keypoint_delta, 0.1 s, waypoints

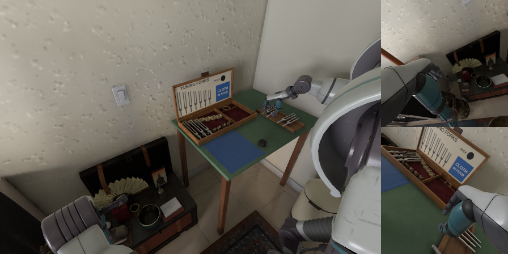R 476 665 975, -5 100 0, -75 -3 66, 12, tips 21 35 153, 23 81 155, 9 55 92. L -323 587 263, 0 100 0, 73 0 -68, 119, tips 21 13 152, 30 -130 154, 6 -130 154. Base. Camera 748, -3 61 79, 100 5 0

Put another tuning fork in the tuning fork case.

R553502505500499500513500501t500501500i500500500m500500500 L500500500500500500500501500 B500500500
